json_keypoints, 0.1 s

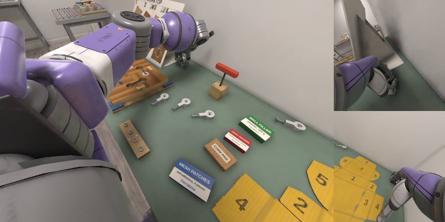R 277 -417 283, 0 0 -100, 99 -17 0, 96, tips 15 -12 123, 21 106 124, 4 106 125, -13 107 122. L 631 544 18, 17 4 -98, 4 -100 -4, 22, tips 15 -27 124, 24 -64 125, 6 -64 125, -10 -40 62. Base. Head 53 49. Camera 155 62 379, 39 52 -76, 80 -60 0
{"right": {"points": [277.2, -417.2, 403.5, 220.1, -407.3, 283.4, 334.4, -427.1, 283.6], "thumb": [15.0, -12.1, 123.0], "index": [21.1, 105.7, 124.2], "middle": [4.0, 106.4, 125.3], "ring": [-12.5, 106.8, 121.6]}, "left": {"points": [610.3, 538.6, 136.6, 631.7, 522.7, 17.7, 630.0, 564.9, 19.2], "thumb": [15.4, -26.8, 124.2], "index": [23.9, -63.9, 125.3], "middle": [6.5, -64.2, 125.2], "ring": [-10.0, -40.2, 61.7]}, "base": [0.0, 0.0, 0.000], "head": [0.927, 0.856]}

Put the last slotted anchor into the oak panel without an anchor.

{"right": {"thumb": [14.9, -12.0, 123.1], "index": [21.1, 105.6, 124.3], "middle": [3.9, 106.3, 125.3], "ring": [-12.6, 106.7, 121.6]}, "left": {"points": [607.1, 532.7, 146.2, 628.2, 524.0, 27.6, 627.2, 551.7, 28.6], "thumb": [16.1, -38.2, 121.3], "index": [23.1, -58.6, 123.8], "middle": [6.3, -58.3, 123.0], "ring": [-9.9, -40.6, 59.1]}, "base": [-0.2, 0.2, 0.000], "head": [0.925, 0.856]}
